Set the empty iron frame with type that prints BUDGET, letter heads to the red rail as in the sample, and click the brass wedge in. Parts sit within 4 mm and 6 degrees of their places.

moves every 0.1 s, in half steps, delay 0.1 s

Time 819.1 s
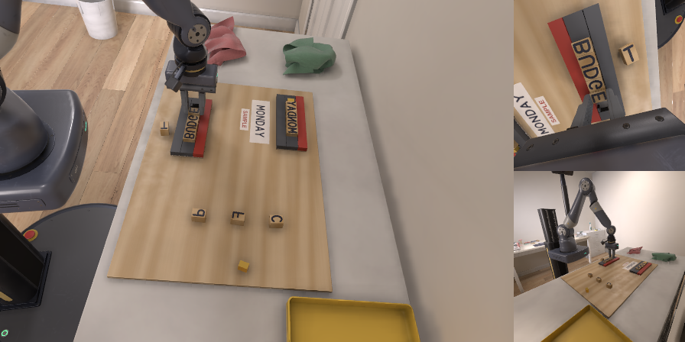C552 R477653414500600500400500503027e441519392

R499506496
R499502498500500500511
R499500498
hold
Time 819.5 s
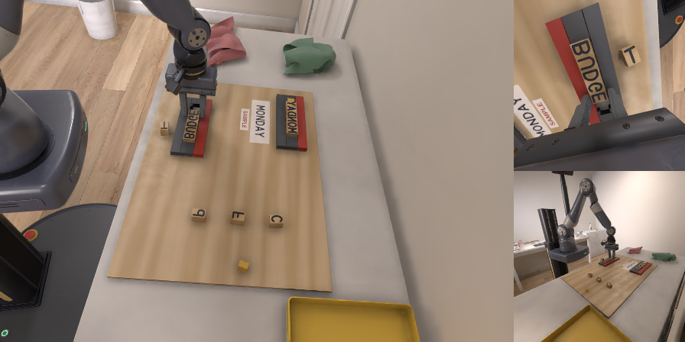C552 R477654413500600500400500503037e443520393

hold
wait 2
R499482498
R499466498502498499503
R494466496502490499500
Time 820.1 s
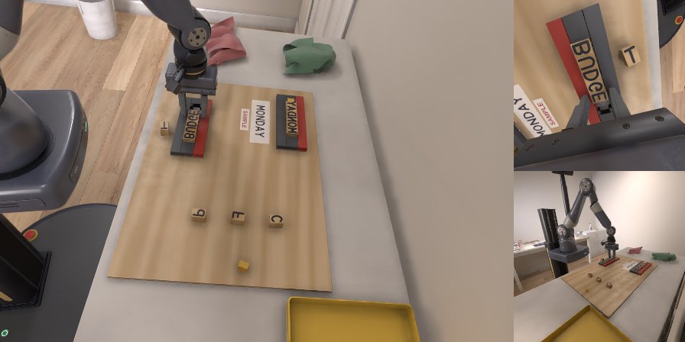C552 R477653413500600500400500503038e442519392

R491476493500476500500
R485486488500456500500
R477492483500436500500
R473496478500422500500
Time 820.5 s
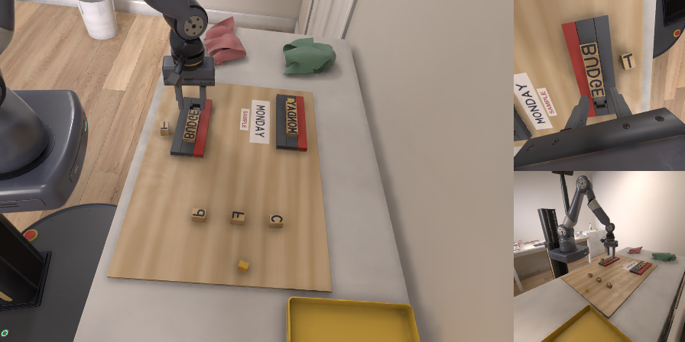C552 R475647412501600500401501484041e437515389

R470498476500414500500
R470498476500412500500
R471500478498412501500
R473504478499412498500
